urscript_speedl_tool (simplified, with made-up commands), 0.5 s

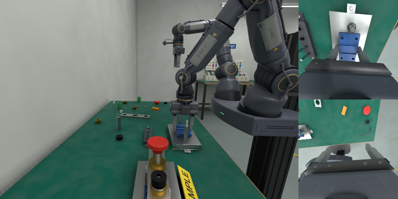R 186 0 994, 0 100 0, 4 0 100, 110. L 149 268 578, 0 100 0, 100 0 -3, 57. Base. Camera 314, 0 23 97, 100 -1 0

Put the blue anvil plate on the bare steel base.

right: speedl(in_tool([0.000, 0.000, 0.000, 0.00, 0.00, 0.00]), a=5)
right: rq_move(0)
left: speedl(in_tool([0.001, 0.000, 0.015, 0.00, 0.00, 0.00]), a=5)
left: rq_move(145)
set_base([0.000, 0.000, 0.000])
